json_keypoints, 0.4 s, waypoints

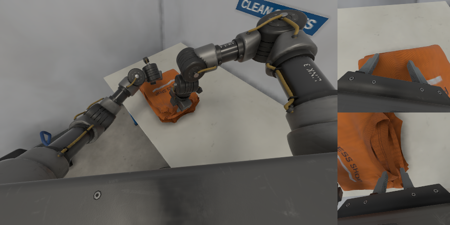R 475 -79 123, 18 9 -98, -87 -45 -21, 34. L 718 48 110, 66 6 -75, 9 -100 0, 78. Base. Head -5 58. Camera 119 -6 644, 53 -5 -85, -9 -100 0
{"right": {"points": [453.1, -90.2, 240.3, 498.7, -66.7, 128.5, 451.5, -91.2, 117.3]}, "left": {"points": [638.2, 39.9, 199.1, 722.5, -1.1, 109.6, 713.2, 96.3, 109.8]}, "base": [0.0, 0.0, 0.000], "head": [-0.088, 1.013]}

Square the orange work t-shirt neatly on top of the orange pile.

{"right": {"points": [459.5, -78.8, 227.1, 501.3, -57.0, 113.5, 454.6, -81.3, 104.3]}, "left": {"points": [638.4, 44.1, 187.0, 722.8, 2.8, 97.7, 713.6, 100.3, 97.6]}, "base": [0.2, 0.0, -0.001]}
